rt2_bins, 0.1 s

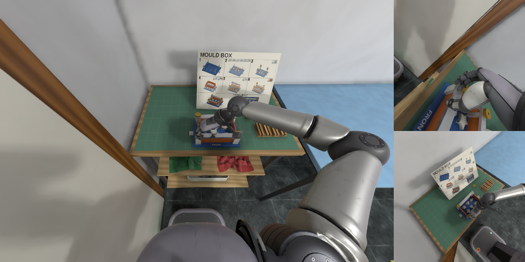R 435 -43 870, 0 1 -100, 3 100 1, 31, tips 13 15 104, 20 62 105, 5 55 103, -8 34 55. Base. Head 0 54. Camera 121 -4 1354, 58 0 -81, 0 -100 0

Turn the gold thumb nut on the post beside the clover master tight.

0 133 131 128 128 128 128 136 128 128 128 128 128 128 128 129 128 128 128 128 128 128 128 128 128
